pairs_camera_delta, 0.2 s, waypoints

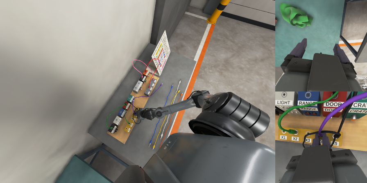R -18 216 888, -55 18 82, 23 -90 36, 13. L -447 737 518, 0 37 93, 71 -66 26, 94. Base. Head -45 68. Camera 975, 0 -37 -93

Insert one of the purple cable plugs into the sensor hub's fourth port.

R: position x=+3 y=+6 z=+9 rotation rx=+0.1 ry=+0.9 rz=-0.3 grip=-12 | L: position x=+0 y=+0 z=-1 | base forward=+0 left=+0 turn_left=+0.0
